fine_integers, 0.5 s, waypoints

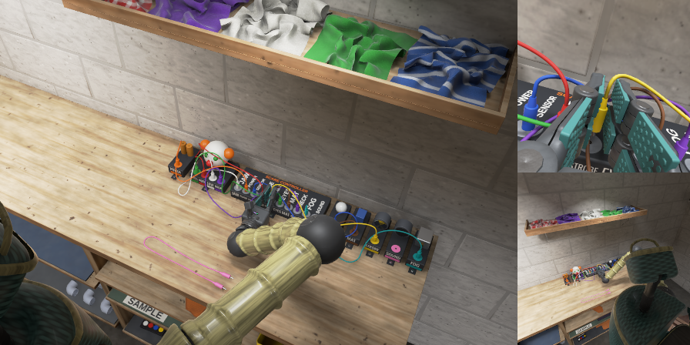R 906 -230 933, 99 -12 1, -12 -99 0, 11. Camera -117 -545 2249, 63 22 -75, 33 -95 0
90563,-22954,93326,21544,-1235,21655,1131

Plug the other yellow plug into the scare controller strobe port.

90675,-22997,91367,21553,-1244,21649,31
